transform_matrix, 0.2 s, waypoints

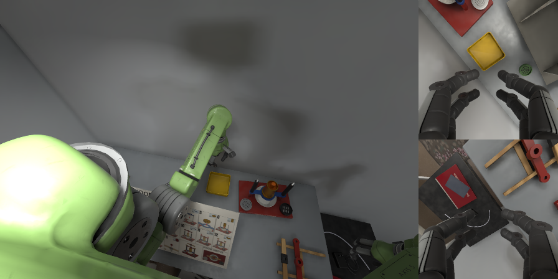R 391 -431 155, 0 0 -100, 34 94 0, 41, tips 18 -28 147, 18 28 146, -18 28 146, -18 -28 146. L 464 193 250, 0 0 -100, -93 37 0, 29, tips 18 22 146, 18 -22 147, -18 -22 146, -18 22 147. Base. Head 28 50. Camera 101 35 863, 56 30 -77, 47 -88 0
right matrix: -0.941 0.339 0.000 0.391 0.339 0.941 0.001 -0.431 0.000 0.001 -1.000 0.155; gripper: 0.041; thumb: 0.018 -0.028 0.147; index: 0.018 0.028 0.146; middle: -0.018 0.028 0.146; ring: -0.018 -0.028 0.146
left matrix: -0.365 -0.931 0.003 0.464 -0.931 0.365 0.003 0.193 -0.004 -0.002 -1.000 0.250; gripper: 0.029; thumb: 0.018 0.022 0.146; index: 0.018 -0.022 0.147; middle: -0.018 -0.022 0.146; ring: -0.018 0.022 0.147
base: 0.000 0.000 0.000
head: 0.488 0.875

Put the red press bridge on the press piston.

right matrix: -0.941 0.339 -0.002 0.392 0.339 0.941 0.003 -0.432 0.003 0.002 -1.000 0.153; thumb: 0.018 -0.029 0.146
left matrix: -0.365 -0.931 0.002 0.466 -0.931 0.365 0.005 0.191 -0.005 0.000 -1.000 0.249; thumb: 0.018 0.022 0.147; ring: -0.018 0.021 0.146
base: -0.011 0.009 -0.013
head: 0.486 0.875
